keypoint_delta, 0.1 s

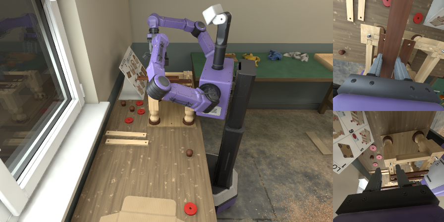R -83 556 1428, 1 90 -43, 100 0 3, 40. L -36 599 1149, -1 100 -1, 0 1 100, 35. Base. Camera 897, 0 60 80, 100 0 0

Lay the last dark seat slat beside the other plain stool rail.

R500500500501500500501500500 L537502559503500488502501518 B500500500
